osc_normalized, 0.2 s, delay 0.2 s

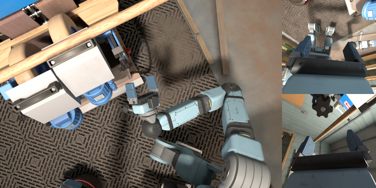R 427 -465 73, 52 -82 22, 56 53 64, 94. L 505 -78 261, 0 0 -100, 0 -100 0, 94. Camera 402 -383 889, 1 -5 -100, -95 -31 0

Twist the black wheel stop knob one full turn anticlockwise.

[0.059, 0.001, -0.066, 0.362, -0.276, 0.145, -1.00, 0.000, 0.000, 0.000, 0.000, 0.000, 0.000, -1.00]
